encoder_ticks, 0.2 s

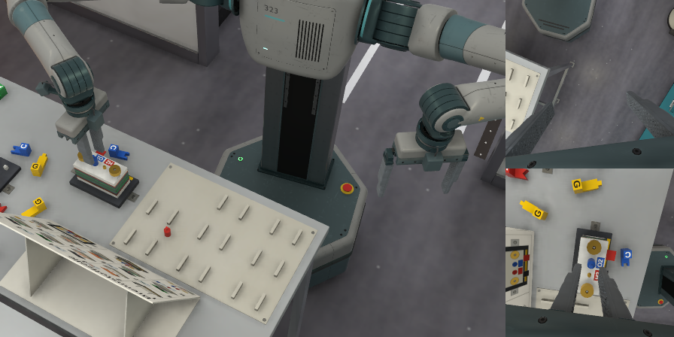R joints 103 65 -99 117 -84 90 151, 514 -370 977, 0 0 -100, -99 17 0, 30. L joints 130 66 -110 124 112 -95 78, 449 359 1092, 0 0 -100, -39 92 0, 128. Torso joints 674. Base. Camera 1326 264 2279, -56 -16 -81, -31 95 2
3220,2789,927,3381,1094,3072,3770,30,3524,2801,794,3456,3319,965,2940,128,674,0,0,2048

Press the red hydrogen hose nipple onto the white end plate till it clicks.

3221,2703,944,3356,1119,3079,3808,30,3523,2801,794,3455,3319,966,2939,128,674,0,0,2048
